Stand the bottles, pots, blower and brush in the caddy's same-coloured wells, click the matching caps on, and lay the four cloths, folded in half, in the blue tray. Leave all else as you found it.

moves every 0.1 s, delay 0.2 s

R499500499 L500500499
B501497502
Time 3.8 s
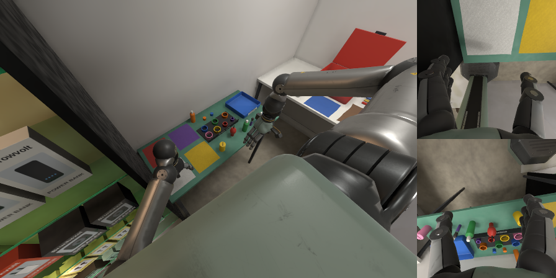C555 R563659362500600499417500445126t500425645i523574647m500574647r477574647e610549321 L461665313500600500584500555126t500576645i523426647m500426647r477426647e440632229

B502491507
B505482514
R501501500 B508473520
B510464526
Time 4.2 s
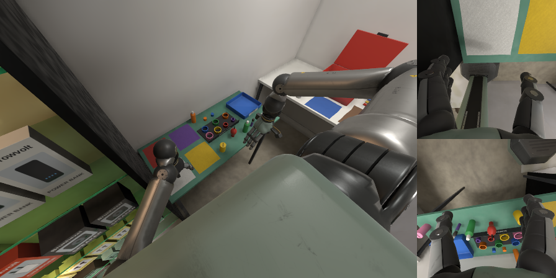C555 R563659363500600500417500445126t500425645i523574647m500574647r477574647e610550321 L461665314500600500584500555126t500576645i523426647m500426647r477426647e440632230

L500501500 B512457531
B514451536
B516447539
B516446541
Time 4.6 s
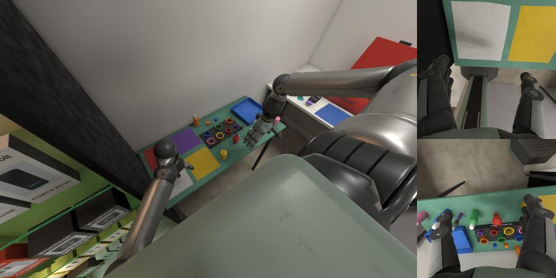C555 R563659363500600499416500445126t500425645i523574647m500574647r477574647e609550317 L461665314500600500584500555126t500576645i523426647m500426647r477426647e438632228

B516445542
B517444542
B516446540
L500500499 B515450538
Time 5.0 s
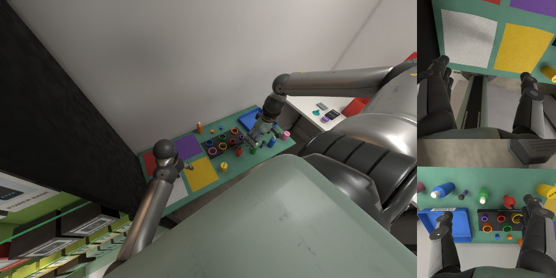C555 R563659362500600499417500445126t500425645i523574647m500574647r477574647e610549321 L461665313500600500584500555126t500576645i523426647m500426647r477426647e440632229

B513455534
B511460530
R498499499 B509469524
B507476518
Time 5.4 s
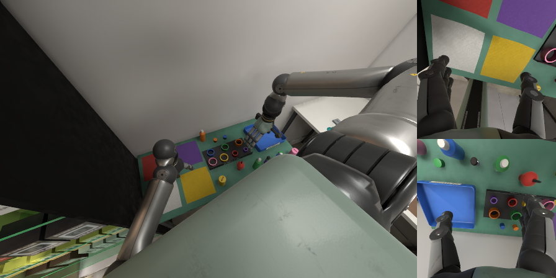C555 R563659362500600499417500445126t500425645i523574647m500574647r477574647e609549318 L461665313500600500584500555126t500576645i523426647m500426647r477426647e438632228

B504485511
hold
hold
hold
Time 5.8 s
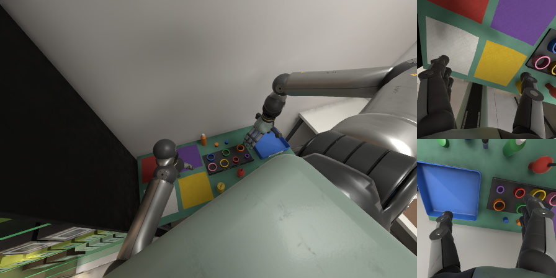C555 R563659362500600499417500445126t500425645i523574647m500574647r477574647e609549320 L461665313500600500584500555126t500576645i523426647m500426647r477426647e439632229

hold
hold
hold
hold
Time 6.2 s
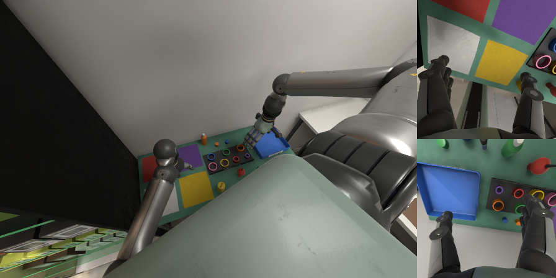C555 R564659363500600500417500445126t500425645i523574647m500574647r477574647e610549323 L461664314500600500584500555126t500576645i523426647m500426647r477426647e440632231

hold
hold
R497501495500501500500t500501500i500499500m500499500r500499500 L498501494
R498502490500503500500t500505500i500495500m500495500r500495500 L497502488
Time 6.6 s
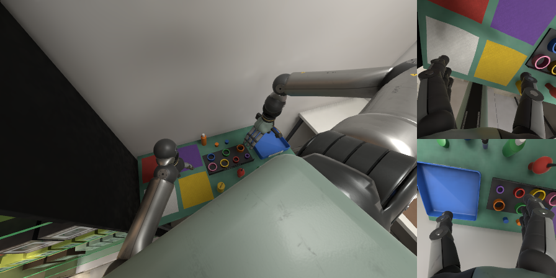C555 R563659363500600499417500445126t500425645i523574647m500574647r477574647e610549322 L461665314500600500584500555126t500576645i523426647m500426647r477426647e440632230

R498502483500504500500t500508500i500492500m500492500r500492500 L496504481
R498503477500505500500t500510500i500490500m500490500r500490500 L495505474
R498504470500507500500t500510500i500489500m500489500r500489500 L493506466
R498505465500508500500t500508500i500489500m500489500r500489500 L493507460
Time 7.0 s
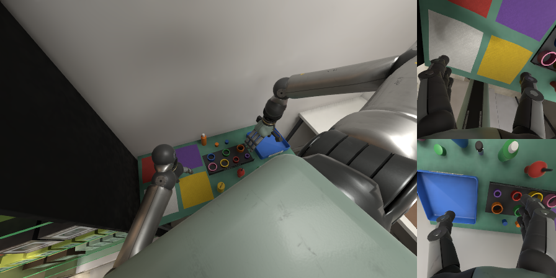C555 R563660357500600500414500449119t500431645i523567647m500567647r477567647e608542323 L460666308500600500584500555126t500576645i523426647m500426647r477426647e438633226

R497506462500509500500t500507499i500489499m500489499r500489499 L492508456
R497506462500509500500t500506499i500489499m500489499r500489499 L492508456
R497505466500509500500t500506500i500489500m500489500r500489500 L492509456
R498506471500507500500t500507499i500489500m500489500r500489500 L492509455
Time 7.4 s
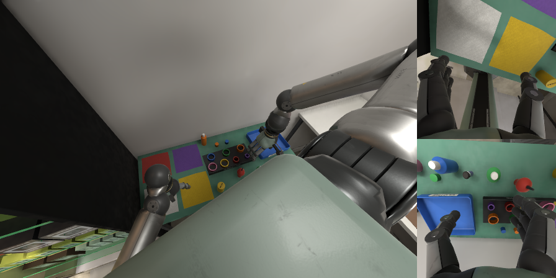C555 R563662342500600500408500460096t500440645i523554647m500554647r477554647e607535323 L458668290500600501584500555126t500576645i523426647m500426647r477426647e433636210

R499509478500504500500t500508499i500489500m500489500r500489500 L492508455
R500512485500502500500t500510500i500490500m500490500r500490500 L492508456
R500512491t500510500i500495500m500495500r500495500 L493508458
R500510495t500510500i500496500m500496500r500496500 L493507461
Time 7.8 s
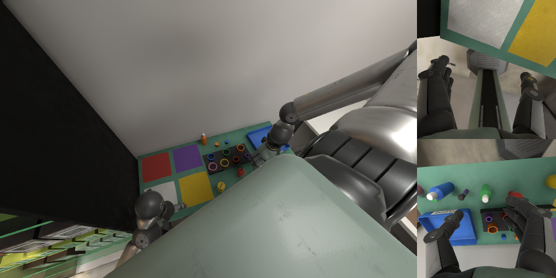C555 R563665331500600500405500468076t500447645i523541646m500541646r477541646e608534323 L455672271500600501584500555126t500576645i523426647m500426647r477426647e426634191

R500506498t500510500 L493506467
Rt500501500 L494505475
Rt500511499i500492499m500492499r500492499 L496504482
Rt500502500i500499500m500499500r500499500 L497503488
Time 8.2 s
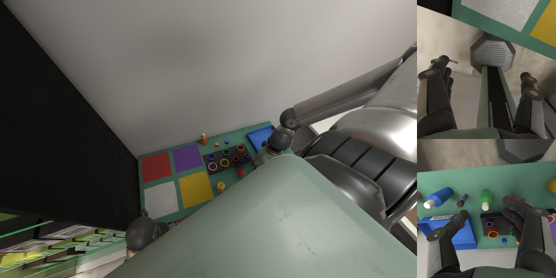C555 R564669329500600500405500469063t500456645i523537646m500537646r477537646e609537323 L453674257500600500584500555126t500576645i523426647m500426647r477426647e421629174

Rt500502500
R498500500t500501501 L498501499
Rt500501500
Ri500501500m500501500r500501500
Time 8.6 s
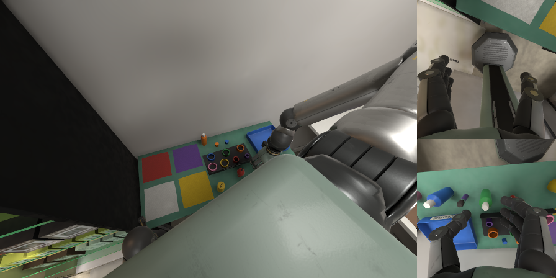C555 R564669329500600500405500469056t500461645i523535646m500535646r477535646e609537323 L452675251500600500584500555126t500576645i523426647m500426647r477426647e419626168

hold
hold
R497500501 L497501500
R496500501 L496502500
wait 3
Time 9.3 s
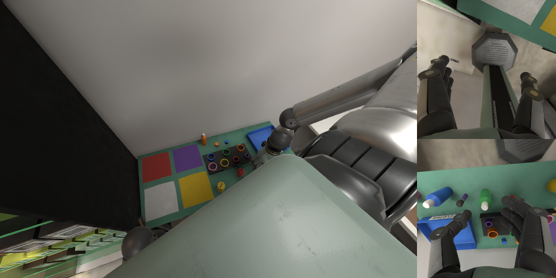C555 R563669329500600500405500469055t500462645i523535646m500535646r477535646e609538323 L451675251500600500584500555126t500576645i523426647m500426647r477426647e419626168

R499505500
R499511500
R499517500
R499520501500501500500
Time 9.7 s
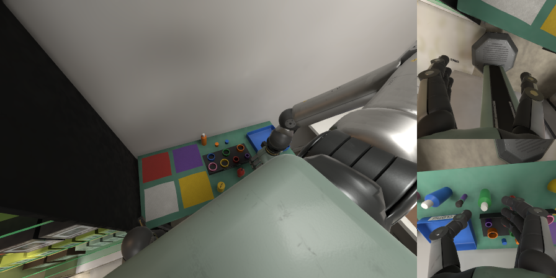C555 R563670329500600500405500469055t500462645i523535646m500535646r477535646e609539323 L451675251500600500584500555126t500576645i523426647m500426647r477426647e419626168

R499522500
R499520501
R499516501
R499511500
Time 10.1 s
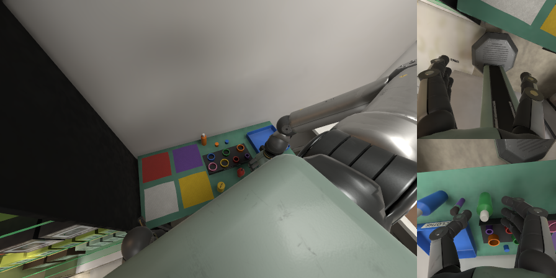C555 R564679329500600500405500469055t500462645i523535646m500535646r477535646e611548321 L451675251500600500584500555126t500576645i523426647m500426647r477426647e419626168

hold
R498502500
hold
Rt500503500i500497500m500497500r500497500
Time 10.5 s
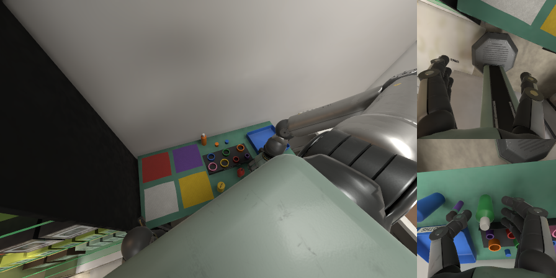C555 R564683329500600500405500469055t500462645i523535646m500535646r477535646e612554320 L451675251500600500584500555126t500576645i523426647m500426647r477426647e419626168

R499499501t500507500i500493500m500493500r500493500
Rt500510500i500490500m500490500r500490500
Rt500512500i500488500m500488500r500488500
Rt500509500i500493500m500493500r500493500
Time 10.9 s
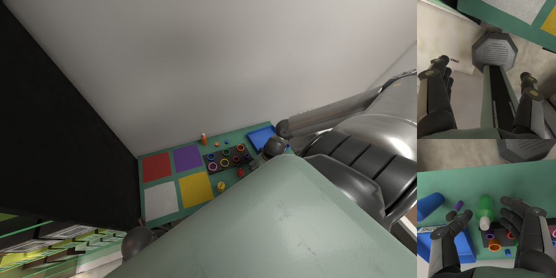C555 R564683329500600500405500469049t500465645i523532646m500532646r477532646e612554320 L451675251500600500584500555126t500576645i523426647m500426647r477426647e419626168

Rt500504499i500499500m500499500r500499500
Rt500508498i500497499m500497499r500497499
Rt500511497i500495499m500494499r500495499
hold
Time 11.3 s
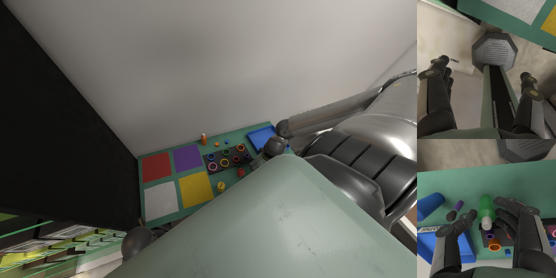C555 R564683329500600500405500469033t500474645i523524646m500525647r477524646e612554320 L451675251500600500584500555126t500576645i523426647m500426647r477426647e419626168

Ri500495499m500492498r500495499
Rm500490497
Rt500507498i500497499m500489497r500497499
Ri500498500r500498500
R498497500
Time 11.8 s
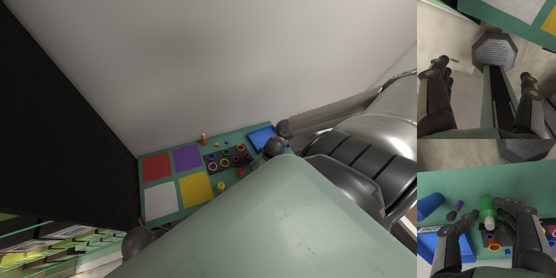C555 R564683329500600500405500469029t500479644i523518645m500525647r477518645e612554320 L451675251500600500584500555126t500576645i523426647m500426647r477426647e419626168

R498491500
R498483501
R498476500
R496472502
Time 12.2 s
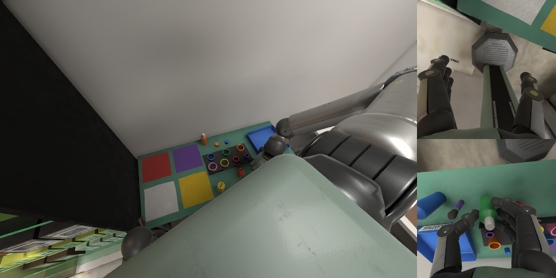C555 R564680329500600500405500469029t500479644i523516645m500525647r477516645e611552320 L451675251500600500584500555126t500576645i523426647m500426647r477426647e419626168

R492471505
R484477512
R475488521499500501500
R468496527
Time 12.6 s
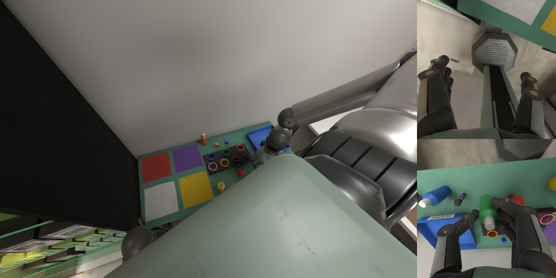C555 R562670330500600501405500469029t500479644i523516645m500525647r477516645e609540322 L451675251500600500584500555126t500576645i523426647m500426647r477426647e419626168

R465500530499500501500
R465501530500500501500
R463500530500500501500
R462500529500500501500e473548511
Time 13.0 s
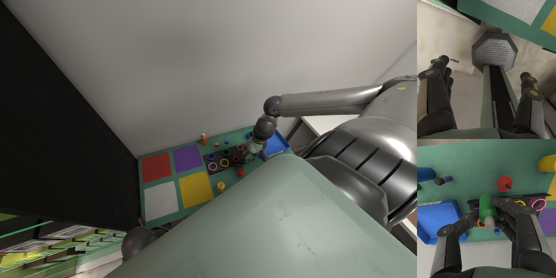C555 R548666342497600499405497469029t500479644i523516645m500525647r477516645e611558320 L451675251500600500584500555126t500576645i523426647m500426647r477426647e419626168

R462500530500500501500e470528519
R466500529e472513522
R470500525500500501500i500499500m500488497r500499500e475504521
R476503519e481500516
